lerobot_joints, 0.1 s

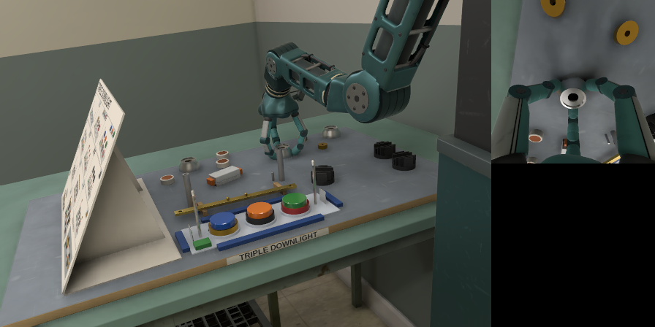R joints -21 18 88 -11 -68 -164, 525 147 852, 0 0 -100, -100 -9 0, 46, tips 0 -31 152, 27 15 152, -27 16 152. Torso joints 719. Base. Camera -470 389 1219, 92 -13 -36, -19 -98 -11
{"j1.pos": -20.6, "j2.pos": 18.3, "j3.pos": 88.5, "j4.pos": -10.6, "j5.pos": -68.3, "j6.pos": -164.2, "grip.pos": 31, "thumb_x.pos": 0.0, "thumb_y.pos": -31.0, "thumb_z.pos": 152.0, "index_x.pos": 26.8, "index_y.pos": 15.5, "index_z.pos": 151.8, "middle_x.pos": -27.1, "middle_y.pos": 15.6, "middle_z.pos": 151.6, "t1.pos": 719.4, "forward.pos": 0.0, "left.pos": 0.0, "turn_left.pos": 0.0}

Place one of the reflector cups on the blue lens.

{"j1.pos": -20.7, "j2.pos": 18.6, "j3.pos": 92.0, "j4.pos": -10.3, "j5.pos": -72.2, "j6.pos": -164.9, "grip.pos": 21, "thumb_x.pos": 0.0, "thumb_y.pos": -19.7, "thumb_z.pos": 148.4, "index_x.pos": 12.8, "index_y.pos": 8.0, "index_z.pos": 146.6, "middle_x.pos": -13.8, "middle_y.pos": 8.1, "middle_z.pos": 146.5, "t1.pos": 719.4, "forward.pos": 0.0, "left.pos": 0.0, "turn_left.pos": 0.0}
